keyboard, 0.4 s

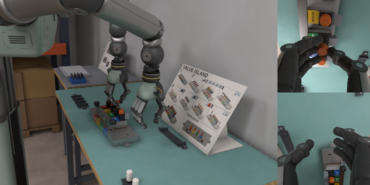R 50 377 811, 0 100 0, -91 0 -42, 39, tips 0 -29 145, 23 27 147, 0 27 147, -23 27 147. L -80 399 1053, 0 100 0, 90 0 44, 16, tips 0 16 143, 23 -11 145, 0 -18 147, -23 -11 145. Base. Camera 534, 1 32 95, 100 -4 0

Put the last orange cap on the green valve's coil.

L> a1 f16 x15 thumb 0 1 1
